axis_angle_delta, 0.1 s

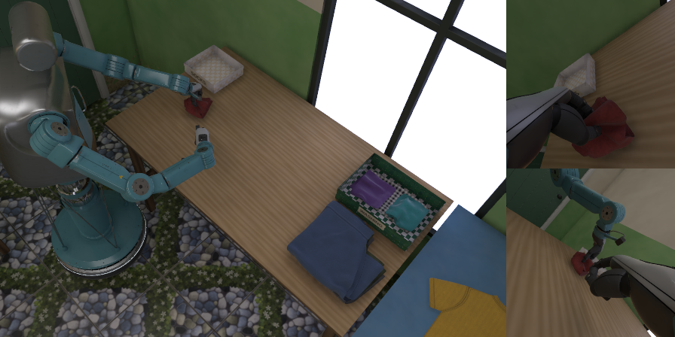R 556 -113 72, 12 42 -90, 24 87 44, 0, tips 33 78 94, 29 110 122, 6 40 64. L 598 120 56, -2 -3 -100, -63 -78 3, 8, tips 16 -37 124, 21 -60 125, 4 -60 124. Base. Camera 304 -1265 1538, 22 53 -82, 94 -35 3

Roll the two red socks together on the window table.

right position: 0.0 0.0 0.0; thumb: 0.0 0.0 0.0; index: 0.0 0.0 0.0; middle: 0.0 0.0 0.0
left position: -0.1 -0.1 0.8; rotation: -0.76 0.65 -0.05 6.3; gripper: 0.0; thumb: 0.2 -1.8 -0.7; index: -0.1 1.1 -0.4; middle: 0.0 0.5 -0.2
base: 0.0 0.0 0.0
